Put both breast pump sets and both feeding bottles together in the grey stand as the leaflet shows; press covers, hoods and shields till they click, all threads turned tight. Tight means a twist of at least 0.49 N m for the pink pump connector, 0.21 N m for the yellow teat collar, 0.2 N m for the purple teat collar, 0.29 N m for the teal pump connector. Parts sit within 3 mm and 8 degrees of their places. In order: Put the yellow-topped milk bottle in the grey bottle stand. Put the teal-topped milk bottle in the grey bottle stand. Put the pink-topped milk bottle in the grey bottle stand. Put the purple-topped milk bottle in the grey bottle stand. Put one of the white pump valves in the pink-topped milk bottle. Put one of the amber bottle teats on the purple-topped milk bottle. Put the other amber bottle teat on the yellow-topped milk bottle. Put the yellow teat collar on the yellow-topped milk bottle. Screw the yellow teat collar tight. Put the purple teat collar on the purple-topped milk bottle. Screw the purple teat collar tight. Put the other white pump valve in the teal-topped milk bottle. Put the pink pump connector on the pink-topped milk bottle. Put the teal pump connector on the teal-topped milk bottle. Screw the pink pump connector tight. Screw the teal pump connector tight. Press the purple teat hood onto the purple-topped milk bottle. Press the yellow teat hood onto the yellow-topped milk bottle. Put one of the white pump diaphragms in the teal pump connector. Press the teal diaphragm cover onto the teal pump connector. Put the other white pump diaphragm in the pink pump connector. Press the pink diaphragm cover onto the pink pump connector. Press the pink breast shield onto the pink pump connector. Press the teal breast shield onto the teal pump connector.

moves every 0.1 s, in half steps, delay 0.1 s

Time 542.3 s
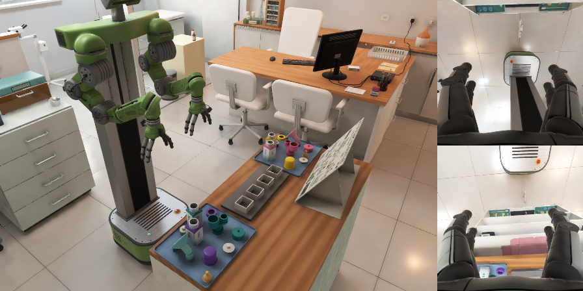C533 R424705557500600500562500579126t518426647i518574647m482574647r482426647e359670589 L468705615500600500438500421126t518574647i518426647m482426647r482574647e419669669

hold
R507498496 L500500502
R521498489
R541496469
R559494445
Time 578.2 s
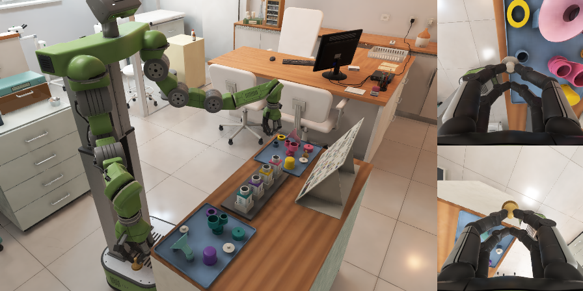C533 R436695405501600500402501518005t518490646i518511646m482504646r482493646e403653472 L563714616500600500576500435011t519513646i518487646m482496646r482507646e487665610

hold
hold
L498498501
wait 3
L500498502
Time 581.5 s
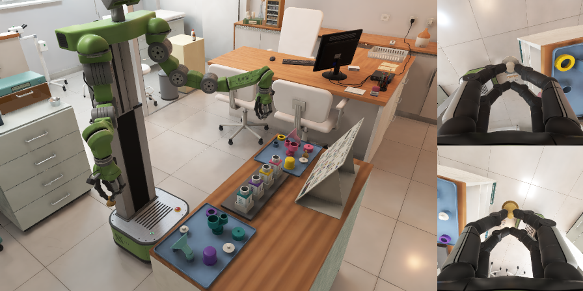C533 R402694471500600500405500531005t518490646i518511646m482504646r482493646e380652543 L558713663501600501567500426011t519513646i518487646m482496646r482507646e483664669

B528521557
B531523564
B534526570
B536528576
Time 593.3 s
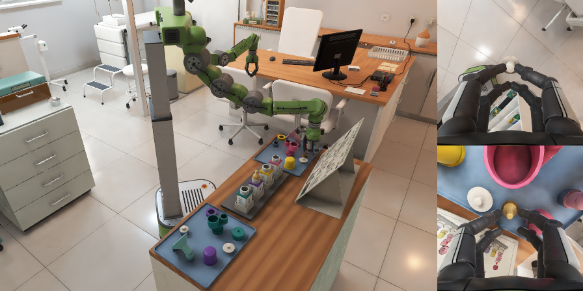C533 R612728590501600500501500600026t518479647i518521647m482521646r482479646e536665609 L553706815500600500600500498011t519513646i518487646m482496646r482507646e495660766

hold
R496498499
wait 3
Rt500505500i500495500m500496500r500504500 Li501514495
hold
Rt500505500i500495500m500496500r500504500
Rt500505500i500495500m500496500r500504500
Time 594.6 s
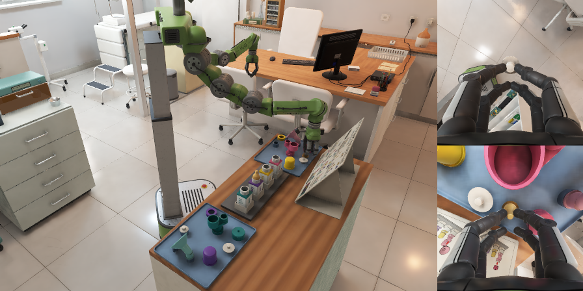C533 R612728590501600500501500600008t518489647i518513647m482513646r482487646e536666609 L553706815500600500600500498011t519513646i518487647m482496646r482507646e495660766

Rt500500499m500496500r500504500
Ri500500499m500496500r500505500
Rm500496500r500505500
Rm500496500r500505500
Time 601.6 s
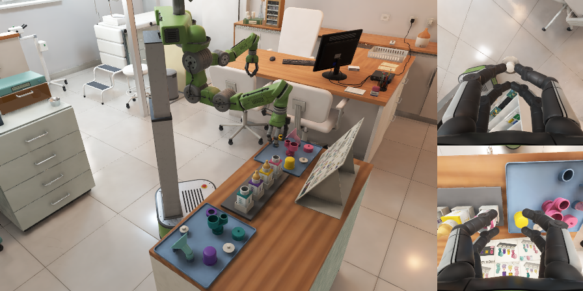C533 R565698573500600500558500582041t518471646i518529647m482529646r482471646e502663608 L553706815500600500600500498011t519513646i518487646m482496646r482507646e496660766

R538530629 Li501514494
R538530627 Li501514494
R538530627 Li501514494
R538530627500500498500 Li501514494
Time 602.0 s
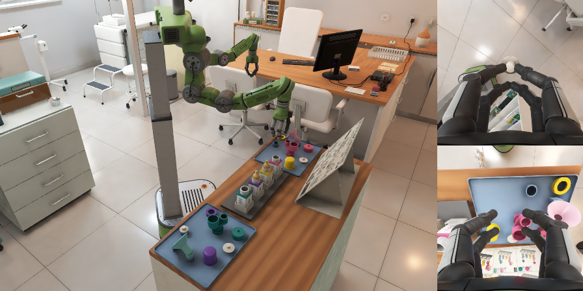C533 R573704600500600500558500582041t518471646i518529647m482529646r482471646e504670618 L553706815500600500600500498011t519513646i518487646m482496646r482507646e496660766

R536530627 Li501514494
R532536611 Li501514494
R524548586 Li501514494
R516550553 Li501514494
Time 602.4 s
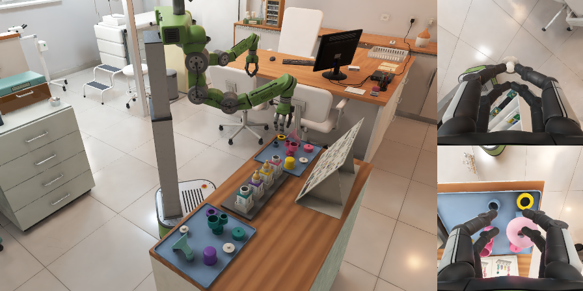C533 R581712626500600499558501582041t518471646i518529647m482529646r482471646e509676627 L553706815500600500600500498011t519513646i518487646m482496646r482507646e496660766

R506542524 Li501514494
R500528506 Li501514494
Li501514494
Li501514494
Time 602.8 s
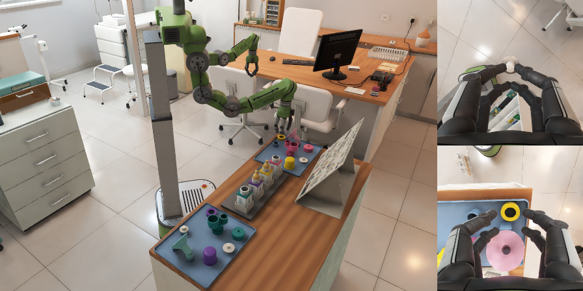C533 R583721634500600500558500582041t518471646i518529647m482529646r482471646e510683629 L554707815500600500600500498011t519513646i518487646m482496646r482507646e496660766

R497500497500500500500 Li501514494
Li501514494
R499502498 Li501514494
R501506496 Li501514494
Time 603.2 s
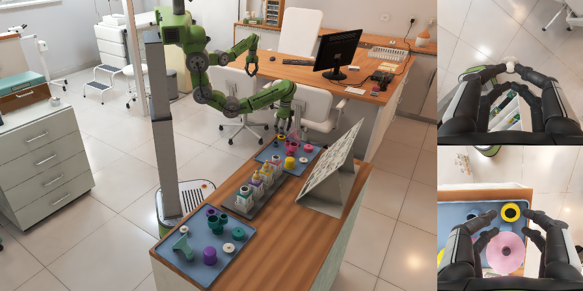C533 R583721634500600500558500582041t518471646i518529647m482529646r482471646e510683629 L553707815500600500600500498011t519513646i518487646m482496646r482507646e496660766

R501516496 Li501514494
R501526496500498500500 Li501514494
R499532498 Li501514494
R499532498500500500500 Li501514494
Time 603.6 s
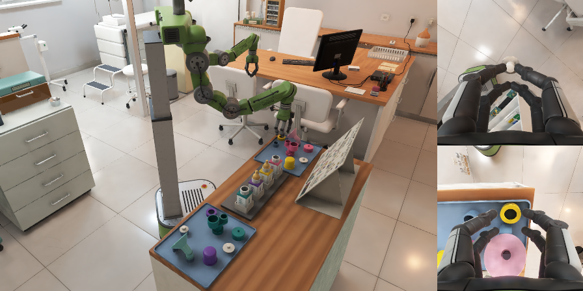C533 R584725633500600500557500582041t518471646i518529647m482529646r482471646e510685629 L553706815500600500600500498011t519513646i518487646m482496646r482507646e496660766

R498528500 Li501514494
R498520500 Li501514494
R498512500 Li501514494
Li502514494
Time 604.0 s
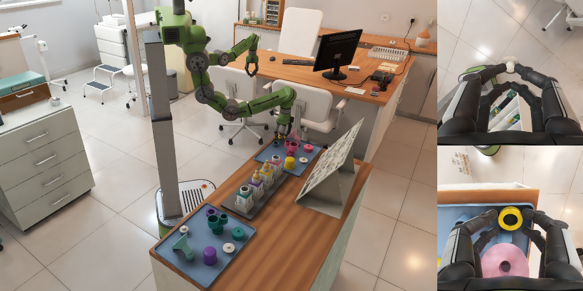C533 R584731633499600500557501582041t518471646i518529647m482529646r482471646e509687629 L553707815500600500600500498011t519513646i518487646m482496646r482507646e496660766

Li502514494
Li502514494
Li502514494
Li502514494
Li502514494
R499500498 Li502514494
R499500496 Li502514494
Li502514494
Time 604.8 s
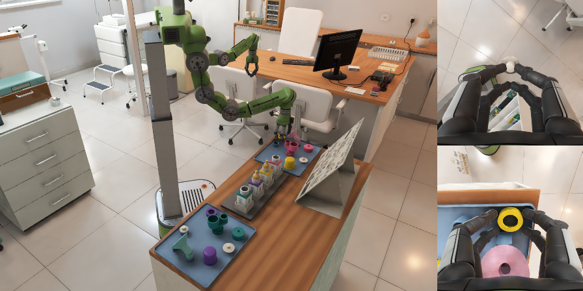C533 R584732633500600500557501582041t518471646i518529647m482529646r482471646e509687629 L553707815500600500600500498011t519513646i518487646m482496646r482507646e496660766

Li502514494
Li502514494
Rt500503500i500497500m500498500r500502500 Li502514494
Rt500505500i500495500m500496500r500504500 Li502514494
Ri500495500 Li502514494
Rt500505500i500495500m500496500r500504500 Li502514494
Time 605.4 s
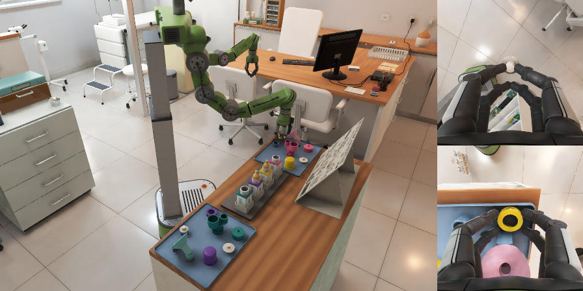C533 R584732633500600500557500582036t518474647i518526647m482527646r482473646e509687629 L553707815500600500600500498011t519513646i518487646m482496646r482507646e496660766

Rt500499500i500500499m500496500r500504500 Li502514494
Rt500499500m500496501r500504501 Li502514494
Rm500496500r500504500 Li502514494
Rm500495500r500505500 Li502514494
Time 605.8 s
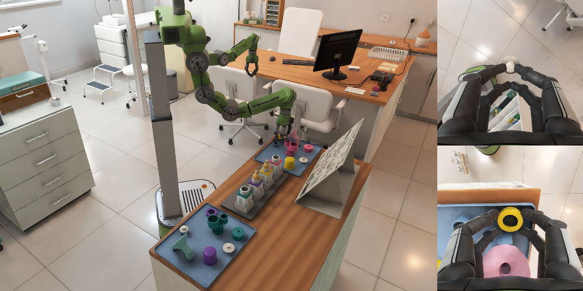C533 R584732633500600500557500582037t518474647i518526646m482522647r482477647e509687629 L553707815500600500600500498011t519513646i518487646m482496646r482507646e496660766

Ri500501501m500495500r500505500 Li502514494
Rm500495500r500505500 Li502514494
Rm500499500r500505500 Li502515494
Rt500501500i500499500m500498500r500501500 Li502515494
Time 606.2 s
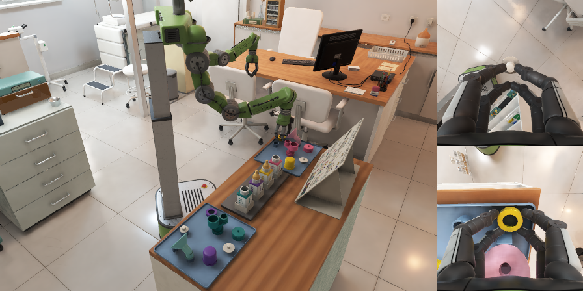C533 R584732633500600500557500582038t518474647i518527647m482519647r482482647e509687629 L553706815500600500600500498011t519513646i518487646m482496646r482507646e496660766

Rt500511497i500484495m500484494r500514494 Li502514494
Rt500518494i500475491m500475489r500523489 Li502514494
R498496500t500519493i500474490m500475488r500524488 Li502514494
R498484500t500522491i500470488m500477488r500523488 Li502515494
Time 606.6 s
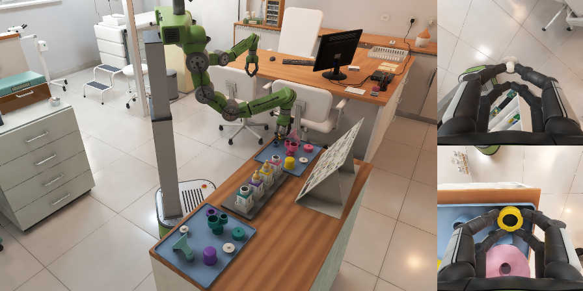C533 R584732633500600500557500582032t519476646i518524646m482512645r482488645e509687629 L553707815500600500600500498011t519513646i518487646m482496646r482507646e496660766

R498466500t499524490i500466485m500473485r500527485 Li502515494
R497436497500494500500t499525490i500465484r500528485 Li502514494
R495414488500486500500t499525489i500464483m500472484r500528484 Li502514494
R486418466500472500500t498528487i500460480m500469481r500531482 Li502514494
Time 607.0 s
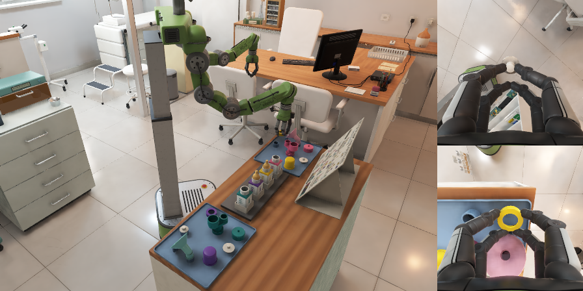C533 R584722633500600500555500584032t520477646i518525646m482511645r482490644e510685629 L553707815500600500600500498011t519513646i518487646m482496646r482507646e496660766

R474438440500456502500t498531484i500456475m500465477r500534478 Li502515494
R463454410500434502500t498533483i500454473m500464475r500535476 Li502515494
R455466392500418502500t498532484 Li502515494
R452472385500406502500i500454474 Li502514494
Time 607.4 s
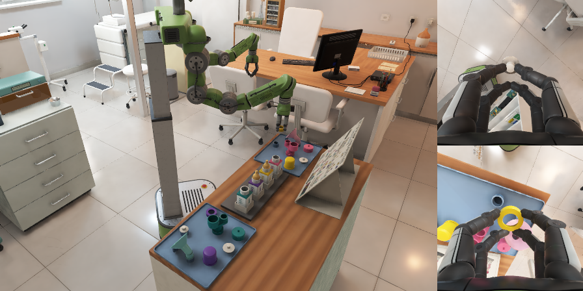C533 R578709619501600500519500598031t520478645i518525646m482511645r482491644e507675625 L553707815500600500600500498011t519513646i518487646m482496646r482507646e496660766

R454474386500400502500 Li502514494
R455476390498400501500 Li502515494
R456478394498400501500 Li502515494
R458476397498398501500i501454474m501464475r501533477 Li502515494
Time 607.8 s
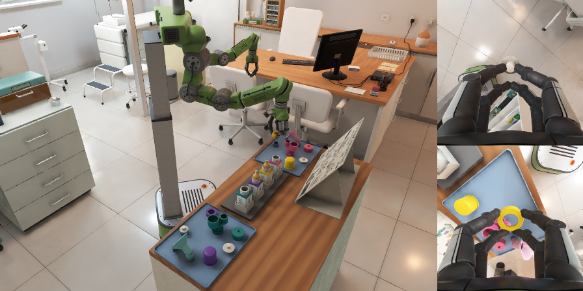C533 R569704595501600500450500586031t520478645i518525646m482511645r482491644e500667618 L553706815500600500600500498011t519513646i518487646m482496646r482507646e496660766

R457476399498398501500e491472469 Li502515494
R457476399498400501500e499486465 Li502515494
R458476397500400500500e504488460 Li502515494
R457474392500398500500e505482456 Li502515494
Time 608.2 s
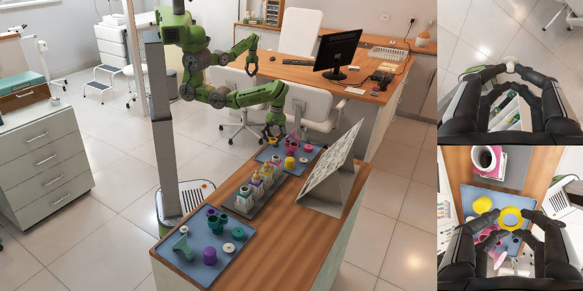C533 R561699574501600500405501530031t520478645i518525646m482511645r482491644e497661611 L553706815500600500600500498011t519513646i518487646m482496646r482507646e496660766

R455474390498398500500i501454474m501464476r501533478 Li502515494
R454474387498404500500i501454474m501464476r501533478e504466451 Li502515494e502500500
R453474389498412500500t497532483i501454473m501464475r501533478 Li502515494
R457480401498428500500i501454473m501464475r501533478 Li502515494
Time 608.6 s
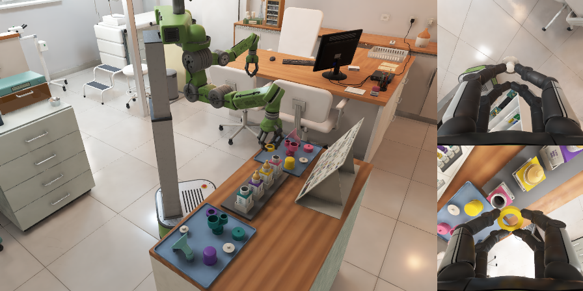C533 R552694550501600501409501459031t520478645i518525646m482511645r482491644e497655601 L553706815500600500600500498011t519513646i518487646m482496646r482507646e496660766

R465490417498446500500i501454473m501464475r501533478 Li502515494
R475502444498464500500i501454473m501464475r502533478 Li502515494
R485510469498480500500i502454473m502464475r502533478 Li502515494
R493508488i502454473m502464475r502533478 Li502515494
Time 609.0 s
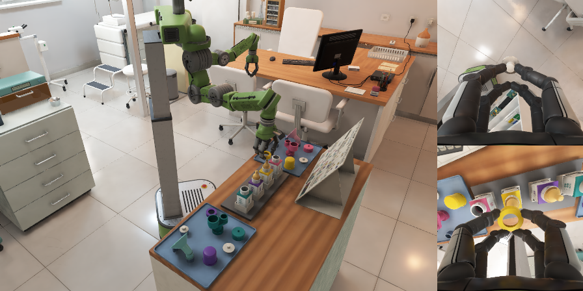C533 R545693534501600501429502430031t520478645i518525646m482511645r482491644e498649592 L553706814500600500600500498011t519513646i518487646m482496646r482507646e496660766

R499502498498498500500i502454473m502464475r502532478 Li502515494
Ri502454473m502464475r502532478 Li502515494
Ri502454473m502464476r502532479 Li502515494
Ri502454473m502464476r502532479 Li502515494
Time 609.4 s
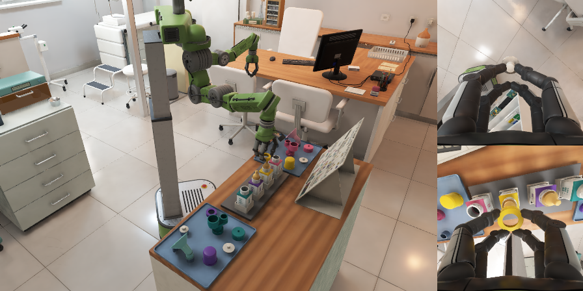C533 R545694533501600501430501429031t520478645i518525646m482511645r482491644e498650591 L553706815500600500600500498011t519513646i518487646m482496646r482507646e496660766

Ri502454473m502464476r502532479 Li502515494
R498498501i502454473m502464476r502532479 Li502515494
Ri502454473m502464476r502532479 Li502515494
Ri502454473m502464476r502532479 Li502515494
Ri502454473m502464476r502532479 Li502515494
Ri502454473m502464476r502532479 Li502515494
Ri502454473m502464476r502532480 Li502515494
R498500500i502454473m502464476r502532480 Li502515494
R500504498i502454473m502464476r502532480 Li502515494
R503510497i502454473m502464476r503532480 Li502515494
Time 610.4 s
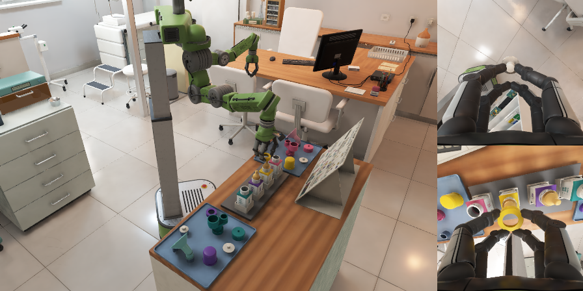C533 R545694533501600501430501429031t520478645i518525646m482511645r482491644e498650591 L553706815500600500600500498011t519513646i518487646m482496646r482507646e496660766

R505518497498500501500i502454473m503464476r503532480 Li502515494
R505524497i503454473m503464476r503532480 Li502515494
R505528497i503454473m503464476r503531480 Li502515494
R502526499i503454473m503464476r503531480 Li502515494
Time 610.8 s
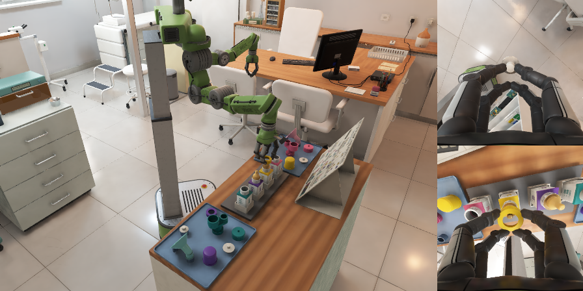C533 R546698533500600500430500429031t520478645i518525646m482511645r482491644e499652591 L553706815500600500600500498011t519513646i518487646m482496646r482507646e496660766

R498524500i503454473m503464476r503531480 Li502515494
R496518501i503454472m503464476r503531480 Li502515494
R496514501i503454472m503464476r503531480 Li502515494
R498512500i503454472m503464476r503531480 Li502515494
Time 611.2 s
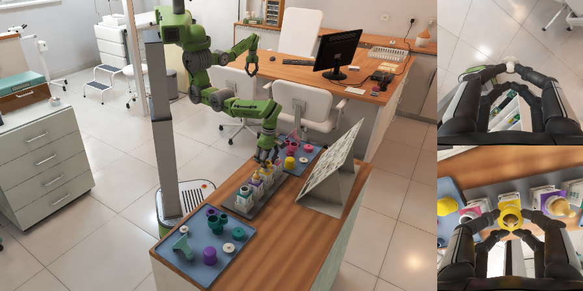C533 R547703532500600500430500429031t520478645i518525646m482511645r482491644e499655591 L553706815500600500600500498011t519513646i518487646m482496646r482507646e496660766

R498510500i503454473m503464476r503531480 Li502515494
Rt497533483i503454473m503464476r503531480 Li502515494
R498502501i503454472m503465476r503531480 Li502515494
Ri503454472m503464476r503531480 Li502515494
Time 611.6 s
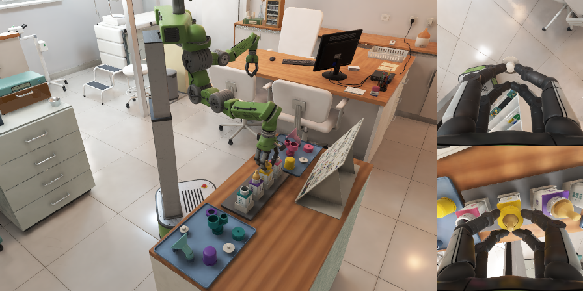C533 R547705532500600500430500429031t520478645i518525646m482511645r482491644e498656591 L553706815500600500600500498011t519513646i518487646m482496646r482507646e496660766

Ri503454472m503464476r503531480 Li502515494
Ri503454472m503464476r503531480 Li502515494
R498502500500506500500i503454472m503464476r504531480 Li502515494
R500502502500516500500i503454472m503464476r504531480 Li502515494
R500500502500536500500i503454472m503464476r504531480 L498498500i502515494
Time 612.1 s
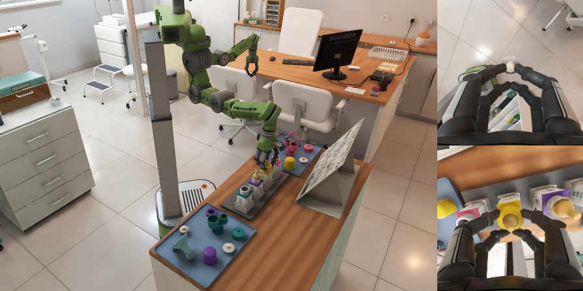C533 R547705532500600500428500431031t520477645i518525645m482511645r482491644e498656591 L553706815500600500600500498011t519513646i518487646m482496646r482507646e496660766

R501502502500564500500t498533482i503454472m504465476r504531480 Li502515494
R501502502500586500500i503454472m504465476r504531480 Li502515494
R504502501498600500500i503454472m504465476r504531480 Li502515494
R504502501498610500500i503454472m504465476r504531481 Li502515494
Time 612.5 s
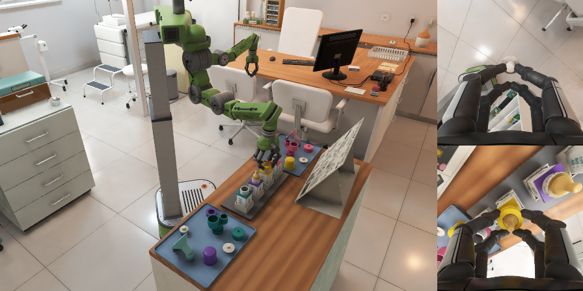C533 R548705533500600500403500474031t520478645i518525645m482511645r482491644e499659590 L553706815500600500600500498011t519513646i518487646m482496646r482507646e496660766

R504502499500614500500i504454472m504465477r504531481 Li502515494
R503502497500614500500i504454472m504465477r504530481 Li502515494
R503502497500612500500i504454472m504465477r504530481 Li502515494
R501502496500612500500i504454472m504465477r504530481 Li502515494
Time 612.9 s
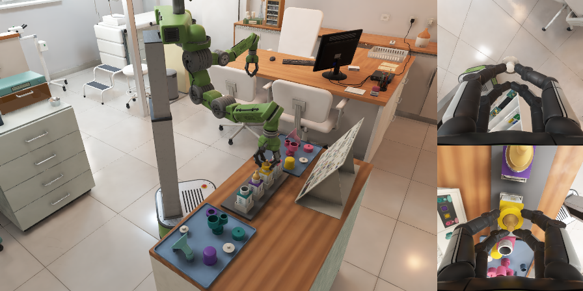C533 R549705532500600500415500553031t520478645i518525645m482511645r482491644e501663589 L553706815500600500600500498011t519513646i518487646m482496646r482507646e496660766

R501502496500612500500i504454472m504465477r504530481e508508494 Li502515494e502500500
R499502496500612502500t497533482i504454472m504465477r504530481 Li502515494
R497500495500612502500i504454472m504465477r504530481e505498495 Li502515494e502502500
R497502495500612500500i504454471m504465476r504530481e503498495 Li502515494
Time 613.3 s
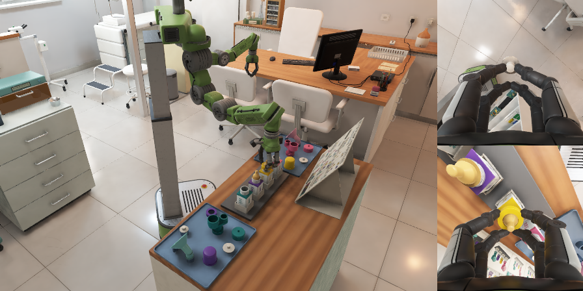C533 R550705531500600500481500598031t520477645i518525646m482511645r482491644e502665588 L553706815500600500600500498011t519513646i518487646m482496646r482507646e496660766

R495502495500614500500i504454471m504465476r504530481 Li502515494
R493502496500614500500i504454472m504465477r504530482e503500495 Li502515494e502502500
R493502496502612500500i504454472m504465477r504530482e501496496 Li502515494
R492502498502612500500i504454472m504465477r505530482e501498494 Li502515494
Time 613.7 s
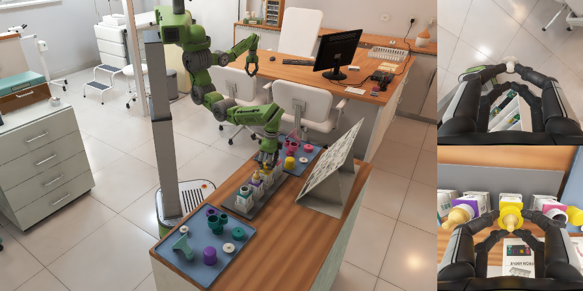C533 R549705530500600500560500580032t519477645i518525645m482511645r482491644e502666587 L553706815500600500600500498011t519513646i518487646m482496646r482507646e496661766

R492500498500612500500i504454472m504465477r505530482e500500498 Li502515494e500492500
R492500500500612500500i504454471m504465477r505530482e500500500 Li502515494
R491500502500612498500i504454471m504465477r505530482 Li502515494
R491500504502612499500i504454471m504465477r505530482 Li502515494
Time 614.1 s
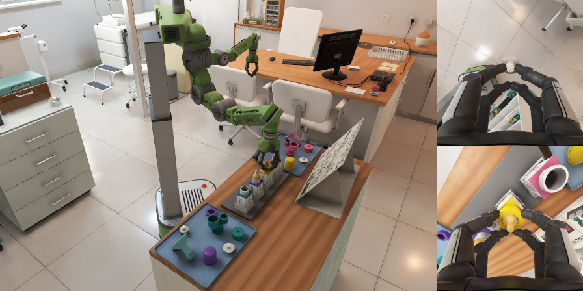C533 R548706529500600500599500510032t518477645i518525645m482511645r482491644e502665586 L553706815500600500600500498011t519513646i518487646m482496646r482507646e496660766

R493500504502612500500i504454471m504465477r505530482 Li502515494
R495502505500612500500i504454471m504465477r505530482 Li502515494
R494500507500612498500i504454471m504465477r505530482 Li502515494
R494500507500606498500i504454471m504465477r505530482 Li502515494
